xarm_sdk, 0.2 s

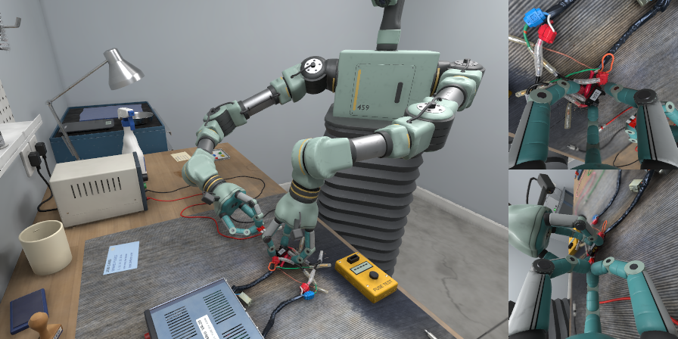R 545 -249 56, 34 86 -38, -14 -35 -93, 0, tips 0 -13 133, 5 2 134, -5 2 134. L 569 -180 32, 4 -21 -98, 64 -74 19, 42, tips 0 28 147, 27 -16 147, -24 -14 146. Camera 1082 -72 469, -86 -30 -41, -33 94 0
right.set_servo_cartesian([545.2, -249.1, 56.1, -112.2, 0.0, -21.7])
right.set_gripper_position(1)
right.move_thumb(0.0, -13.2, 133.3)
right.move_index(5.1, 2.3, 133.5)
right.move_middle(-5.1, 2.2, 133.9)
left.set_servo_cartesian([569.4, -180.5, 32.3, 169.2, 6.2, 39.5])
left.set_gripper_position(250)
left.move_thumb(0.0, 27.7, 146.9)
left.move_index(27.1, -15.7, 147.2)
left.move_middle(-23.7, -14.2, 146.2)

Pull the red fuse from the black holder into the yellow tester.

right.set_servo_cartesian([545.2, -249.3, 56.1, -112.2, 0.0, -21.7])
right.set_gripper_position(0)
right.move_thumb(0.0, -5.1, 127.4)
right.move_index(-5.9, -3.7, 124.6)
right.move_middle(5.9, -3.8, 124.8)
left.set_servo_cartesian([569.1, -180.5, 33.4, 169.1, 6.2, 39.5])
left.set_gripper_position(232)
left.move_index(24.4, -13.1, 147.2)
left.move_middle(-23.9, -14.3, 146.2)
